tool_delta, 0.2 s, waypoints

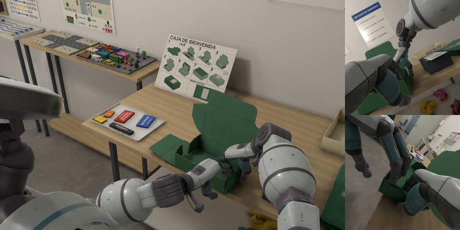R 224 870 982, 5 100 5, -75 1 66, 24, tips 22 36 153, 30 81 155, 6 82 155. L 153 831 904, 46 80 39, -50 59 -63, 64, tips 22 -14 153, 30 -96 154, 6 -102 154. Base. Camera 898, -1 52 85, 100 1 0

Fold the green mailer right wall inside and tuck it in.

R498497502500500500478t501516495i499489496m500495498 L498505513496499500498t500500500i500503500m500500500 B500500500
